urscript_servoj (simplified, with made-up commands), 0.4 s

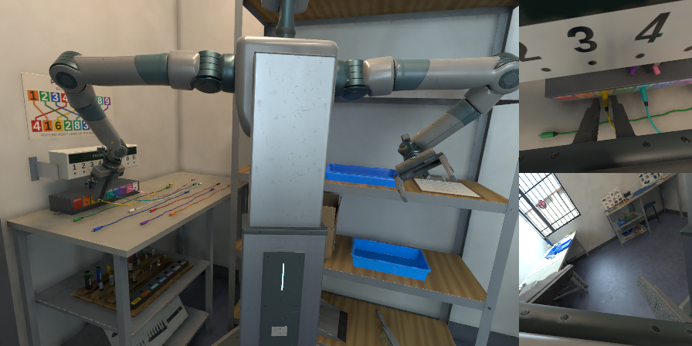R joints 69 110 -134 136 -84 93 -101, -118 -427 1048, -89 31 -33, 45 66 -60, 128. L joints 66 92 -118 103 -147 45 -64, 332 749 853, 19 43 -88, 92 -39 0, 22. Torso joints 851. Base. Camera -889 128 1235, 98 -7 -20, -6 -100 4
right: servoj([1.2042, 1.9266, -2.3428, 2.3767, -1.4590, 1.6225, -1.7652])
right: rq_move(0)
left: servoj([1.1495, 1.6075, -2.0577, 1.7950, -2.5578, 0.7808, -1.1119])
left: rq_move(210)
set_torso([0.851])
set_base([0.000, 0.000, 0.0000])

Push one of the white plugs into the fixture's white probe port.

right: servoj([1.2021, 1.9350, -2.3307, 2.3834, -1.4549, 1.6335, -1.7638])
left: servoj([1.2205, 1.6496, -2.0124, 1.9380, -2.4652, 1.0134, -1.0231])
set_torso([0.847])
